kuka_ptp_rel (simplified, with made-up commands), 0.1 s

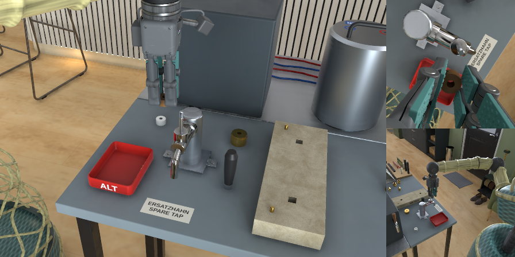R joints 124 34 73 104 -63 -86 -121, 688 -60 217, 1 0 -100, 11 -99 0, 20. Torso joints 432. Camera 858 -672 595, -15 80 -59, 98 20 3

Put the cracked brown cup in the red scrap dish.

PTP_REL {A1 -0.69, A2 0.73, A3 -0.19, A4 2.89, A5 -1.15, A6 1.30, A7 2.02}
GRIP(18.1)
